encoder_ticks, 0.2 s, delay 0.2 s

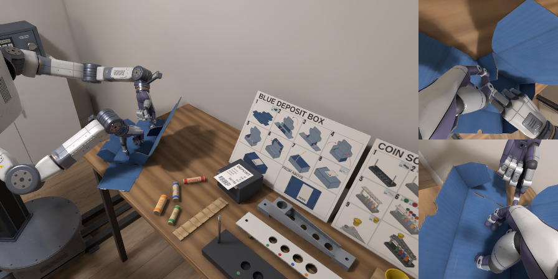R joints 51 12 -42 80 58 -79 -26, 601 7 797, 0 0 -100, 36 93 0, 58, tips 15 13 124, 24 85 125, 6 85 125, -10 41 62, -22 40 56. L joints 59 36 -51 75 99 -73 87, 627 100 877, -22 -96 -19, -47 -7 88, 0, tips 33 -78 94, 29 -110 121, 5 -40 64, -10 -38 59, -22 -38 55. Torso joints 582. Base. Camera 962 -979 1553, -3 81 -58, 100 4 0
2629,2185,1576,2958,2711,1148,1749,58,15,13,124,24,85,125,6,85,125,-10,41,62,-22,40,56,2723,2459,1468,2899,3175,1216,3038,0,33,-78,94,29,-110,121,5,-40,64,-10,-38,59,-22,-38,55,582,0,0,2048

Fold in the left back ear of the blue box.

2625,2186,1575,2956,2710,1150,1746,64,15,8,124,24,86,125,6,87,125,-10,41,64,-21,40,58,2728,2393,1454,2831,3152,1235,3020,0,32,-78,94,28,-108,122,5,-40,64,-10,-38,59,-22,-38,55,582,0,0,2048
